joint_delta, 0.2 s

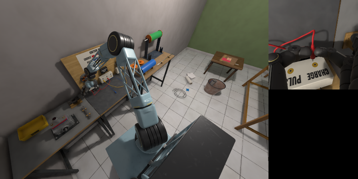R joints 19 49 33 95 -17 36 -76, 798 121 61, 9 26 -96, -4 97 26, 4, tips 0 -15 157, 30 95 177, 0 12 160, -30 95 176. Torso joints 531. Base. Camera 2 154 829, 52 -41 -75, -62 -78 0

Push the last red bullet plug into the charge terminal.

R507527517479496511463496t500517491i500500500m500471477r500500500 B500500500
